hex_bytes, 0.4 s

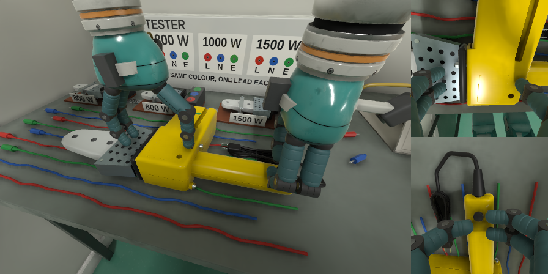R 108 188 152, 0 100 6, -22 6 -97, 14, tips 0 -16 129, 12 15 131, -12 15 130. L -82 168 201, 8 100 -1, 97 -8 -24, 92, tips 0 56 145, 12 -53 147, -12 -53 147. Base. Head 14 40. Camera 245, 0 64 77, 100 0 0

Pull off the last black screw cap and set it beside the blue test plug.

8017EA800800800800E3880080080080080080080080080080080080080080080065F8007DB809800800800800800800800800800800800
